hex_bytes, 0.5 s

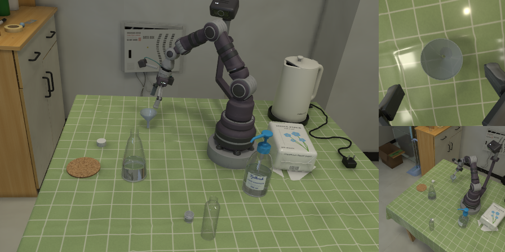R -80 571 1133, -30 95 -6, -19 0 98, 92. Camera 680, 4 50 86, 100 -9 0

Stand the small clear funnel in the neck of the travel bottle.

80B7FF9A4800800800190
